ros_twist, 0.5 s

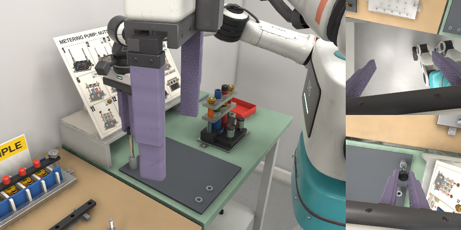R 560 -20 139, 0 0 -100, 94 -33 0, 20. L 330 320 366, 0 0 -100, 0 -100 0, 128. Base. Camera 240 609 549, 27 -84 -47, -95 -31 0

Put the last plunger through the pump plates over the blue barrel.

right_twist: {linear: {x: -0.090, y: -0.121, z: 0.123}, angular: {x: 0.00, y: 0.00, z: 0.00}}
right_gripper: {position: 0.000}
left_twist: {linear: {x: 0.000, y: 0.000, z: 0.000}, angular: {x: 0.00, y: 0.00, z: 0.00}}
left_gripper: {position: 0.128}
cmd_vel: {linear: {x: 0.000, y: 0.000}, angular: {z: 0.000}}
